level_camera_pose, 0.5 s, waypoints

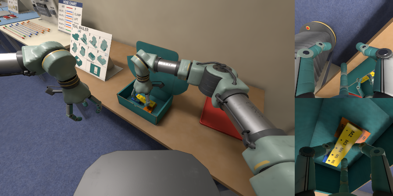R -19 496 440, 1 100 0, -58 0 -82, 45, tips 0 -33 146, 25 15 145, -25 16 146. L -254 411 306, 0 100 -1, -51 1 86, 66, tips 0 41 146, 36 -21 147, -35 -20 147. Base. Head -1 47. Camera 1339, 0 73 68, 100 0 0
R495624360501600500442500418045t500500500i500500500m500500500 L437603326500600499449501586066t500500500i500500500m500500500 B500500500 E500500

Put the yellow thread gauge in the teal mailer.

R496627360501600500442500419030t500505499i499497500m502498499 L436603326500600499449501586066
